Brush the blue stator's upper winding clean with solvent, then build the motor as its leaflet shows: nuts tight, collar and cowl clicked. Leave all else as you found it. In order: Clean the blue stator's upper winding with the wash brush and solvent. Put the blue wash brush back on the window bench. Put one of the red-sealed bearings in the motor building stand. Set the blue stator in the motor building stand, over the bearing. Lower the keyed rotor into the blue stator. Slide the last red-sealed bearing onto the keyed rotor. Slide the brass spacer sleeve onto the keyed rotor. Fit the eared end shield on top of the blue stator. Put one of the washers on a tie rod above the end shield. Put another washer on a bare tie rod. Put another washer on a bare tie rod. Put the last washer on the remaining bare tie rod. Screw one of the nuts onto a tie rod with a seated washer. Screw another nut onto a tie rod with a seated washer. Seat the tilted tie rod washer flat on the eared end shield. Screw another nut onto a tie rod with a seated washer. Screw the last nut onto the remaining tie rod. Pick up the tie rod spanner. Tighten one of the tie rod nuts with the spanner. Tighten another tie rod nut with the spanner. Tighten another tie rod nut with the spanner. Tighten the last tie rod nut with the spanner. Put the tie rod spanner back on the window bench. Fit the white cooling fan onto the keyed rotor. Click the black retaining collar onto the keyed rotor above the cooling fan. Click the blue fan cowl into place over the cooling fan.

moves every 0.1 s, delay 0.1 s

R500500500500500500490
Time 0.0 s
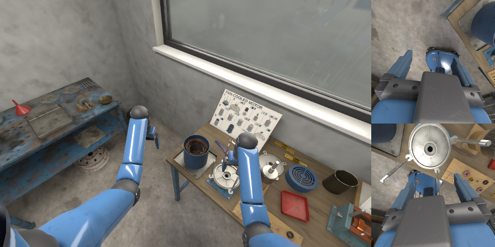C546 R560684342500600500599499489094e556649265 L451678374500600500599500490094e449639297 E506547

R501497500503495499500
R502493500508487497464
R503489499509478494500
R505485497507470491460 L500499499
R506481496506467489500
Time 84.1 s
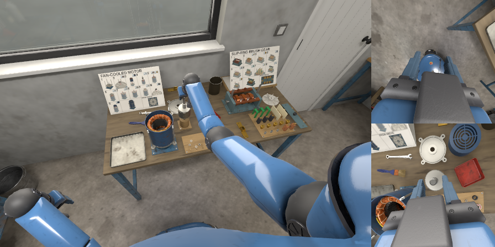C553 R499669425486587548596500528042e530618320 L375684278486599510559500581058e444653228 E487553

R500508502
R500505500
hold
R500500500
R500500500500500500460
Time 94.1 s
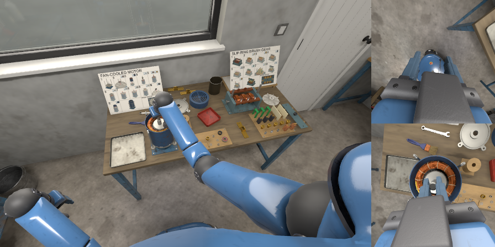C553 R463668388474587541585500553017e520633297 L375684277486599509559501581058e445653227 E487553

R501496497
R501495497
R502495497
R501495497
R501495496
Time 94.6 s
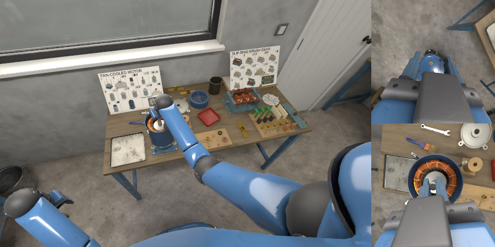C553 R463671388474587541585500553017e520634297 L375684277486599509559501581058e445653227 E487553

R501495496
R501495497
R501498497
hold
hold
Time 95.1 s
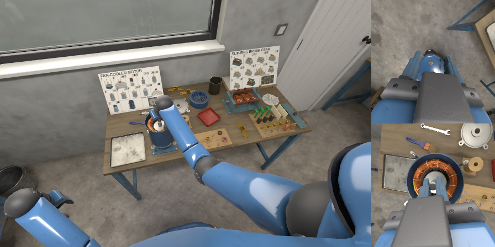C553 R463672389474587542585499553017e520634298 L375684278486599510559500581058e444653228 E487553

R501492498
hold
hold
R501492497
hold
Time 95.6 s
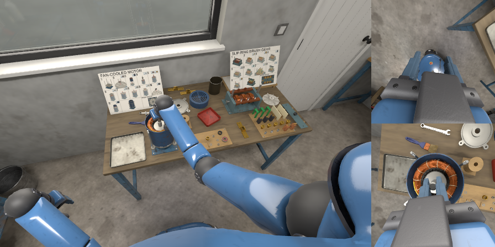C553 R463672388474587541585500553017e520634297 L375684277486599509559501581058e445653227 E487553

hold
R501495497
R500504499500500500524
R500505499
hold
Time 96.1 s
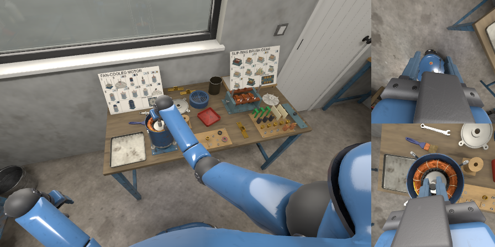C553 R462672389474587542585500553017e520634298 L375684278486599510559500581058e444653228 E487553

hold
hold
hold
hold
hold
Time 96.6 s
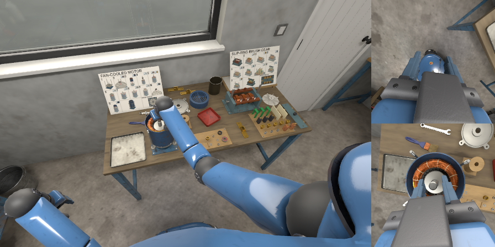C553 R462673389474587542585500553041e520634298 L375684278486599510559500581058e444653228 E487553

hold
hold
hold
R500501501
R500503502
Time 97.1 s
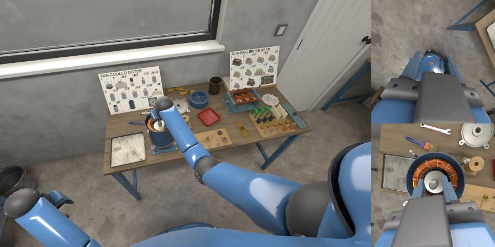C553 R462673389474587542585500553041e520634298 L375684278486599510559500581058e444653228 E487553

hold
hold
hold
R502490497
R504481494
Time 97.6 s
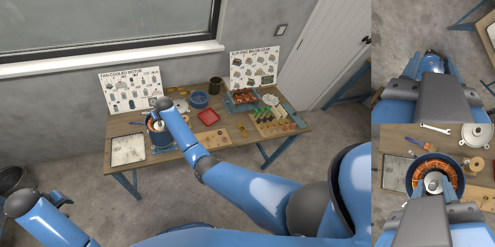C553 R462674390474587542585500553041e520634298 L375684278486599510559500581058e444653228 E487553

R505476493
R509477493499501500500
R521485493497503500500
R535495493495505500503
R547505494493507499500
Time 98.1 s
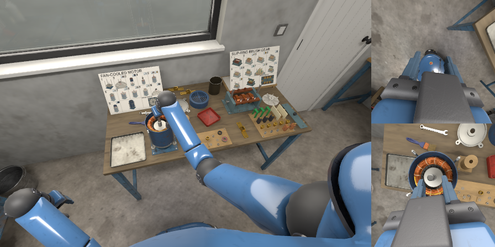C553 R468664386475588541586501552041e522636297 L375684278486599510559500581058e444653228 E487553

R555513494491508499505
R557519494491508500500
R556523494492509499500
R554526493492509498500
R553528492492509498504
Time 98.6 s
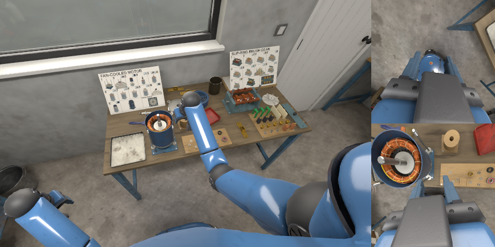C553 R497671383481593530592507538046e534641293 L375684278486599510559500581058e444653228 E487553

R551530491492509499500
R550532490492509499500
R549533489493509498500
R548534488493509497504
R547534488494509497500
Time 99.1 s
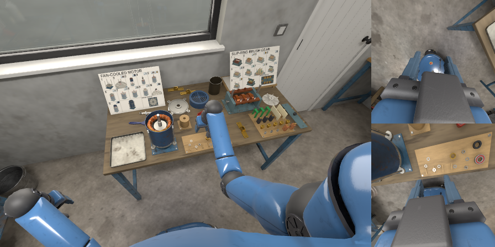C553 R525689377487597519598509520050e544645288 L375684278486599510559500581058e444653228 E487553

R546535487494509498500
R547534486494509498500
R548533485494509497500
R548533484494508497500
R548532485495508497500
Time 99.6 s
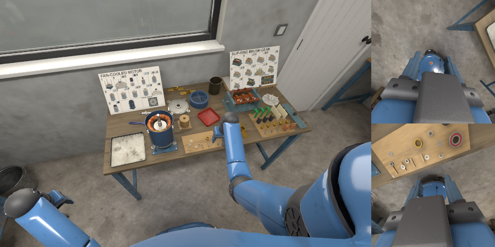C553 R551708370494599508600506502054e551646285 L375684278486599510559500581058e444653228 E487553

R546530486496508497500
R542527487496508497500
R532520489497506497500
R521513493499504498500
R511506497500502498500
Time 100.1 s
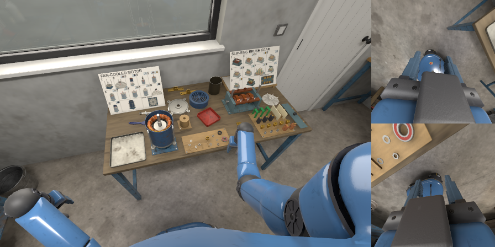C553 R574723362499600500599501488054e557646286 L375684278486599510559500581058e444653228 E487553

hold
hold
hold
B501499501
B505492510
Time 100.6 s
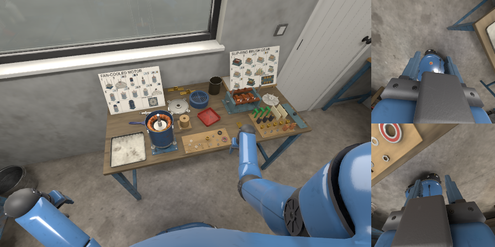C553 R577725361500600500599500486054e558646286 L375684278486599510559500581058e444653228 E487553

B512479527
B519467542
B523461549
B523462547
B518470538
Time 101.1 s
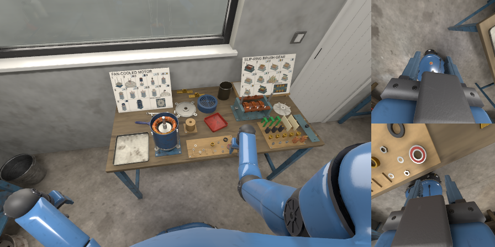C552 R578725362501600501599500486054e559646287 L375684278486599510559500581058e445653229 E487553

B510484522
hold
hold
hold
hold
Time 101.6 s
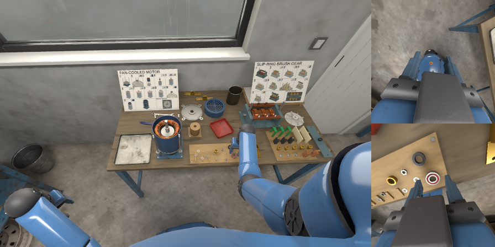C553 R577725361500600500599500486054e559645286 L375684278486599510559501581058e445653228 E487553

hold
hold
hold
hold
hold
